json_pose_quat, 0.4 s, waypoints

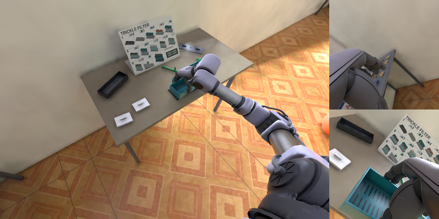R 502 -491 992, 0 1 -100, 99 -15 0, 74, tips 14 4 124, 25 93 126, 5 93 125, -12 43 56, -28 40 51. L 502 409 1070, 29 21 -93, -91 -25 -34, 96, tips 15 12 123, 26 -105 124, 5 -106 125, -16 -106 122, -40 -102 103. Base. Head -46 57. Camera 208 -50 1577, 38 -39 -84, -72 -70 0
{"right": {"position": [0.502, -0.491, 0.992], "rotation": [0.003, -0.758, -0.653, -0.001], "gripper": 0.074, "thumb": [0.014, 0.004, 0.124], "index": [0.025, 0.093, 0.126], "middle": [0.005, 0.093, 0.125], "ring": [-0.012, 0.043, 0.056], "little": [-0.028, 0.040, 0.051]}, "left": {"position": [0.502, 0.409, 1.070], "rotation": [0.175, -0.790, 0.586, -0.054], "gripper": 0.096, "thumb": [0.015, 0.012, 0.123], "index": [0.026, -0.105, 0.124], "middle": [0.005, -0.106, 0.125], "ring": [-0.016, -0.106, 0.122], "little": [-0.040, -0.102, 0.103]}, "base": [0.000, 0.000, 0.000], "head": [-0.801, 1.000]}

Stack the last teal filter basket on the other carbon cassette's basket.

{"right": {"position": [0.569, -0.583, 0.971], "rotation": [-0.002, -0.766, -0.643, 0.005], "gripper": 0.060, "thumb": [0.016, 0.029, 0.123], "index": [0.024, 0.081, 0.127], "middle": [0.005, 0.079, 0.124], "little": [-0.027, 0.039, 0.051]}}
